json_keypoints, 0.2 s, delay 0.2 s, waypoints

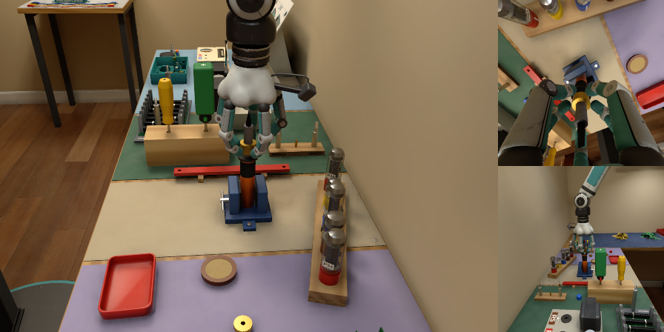R 591 -165 152, 0 0 -100, -100 4 0, 34, tips 0 -25 147, 24 -7 146, 15 20 146, -15 20 147, -24 -8 147. Base. Camera 450 -775 506, 19 82 -54, 98 -22 2
{"arm": {"points": [591.6, -164.8, 272.4, 618.5, -165.7, 152.3, 564.1, -163.4, 152.5], "thumb": [0.0, -25.3, 146.7], "index": [23.5, -7.2, 146.1], "middle": [14.6, 20.4, 146.5], "ring": [-14.9, 20.3, 146.6], "little": [-24.4, -7.8, 146.8]}, "base": [0.0, 0.0, 0.000]}

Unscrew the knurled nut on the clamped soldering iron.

{"arm": {"points": [591.9, -164.9, 271.8, 616.4, -166.8, 151.7, 566.4, -162.6, 151.9], "thumb": [0.0, -21.8, 146.7], "index": [21.0, -6.8, 147.1], "middle": [12.6, 17.9, 146.5], "ring": [-12.9, 17.9, 146.6], "little": [-20.9, -6.3, 146.8]}, "base": [-0.7, 0.0, 0.000]}
